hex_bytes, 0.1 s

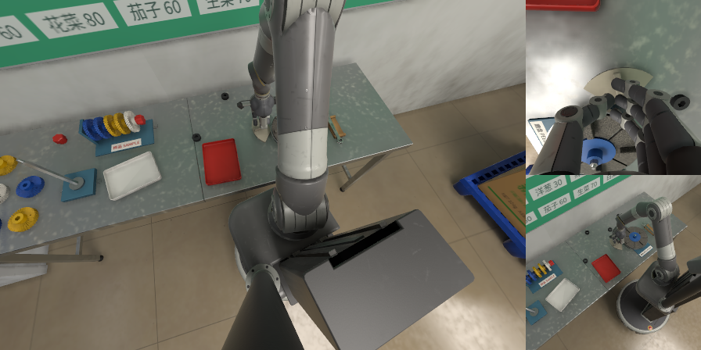R -4 732 591, -1 100 4, -16 -4 99, 0, tips 0 -10 174, 30 5 177, 0 12 178, -30 5 177. Base. Camera 807, 0 92 40, 100 0 0

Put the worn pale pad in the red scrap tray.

80B80F8008008017F2FFF8007CB80080083A7FF8008248018008317FB800800800
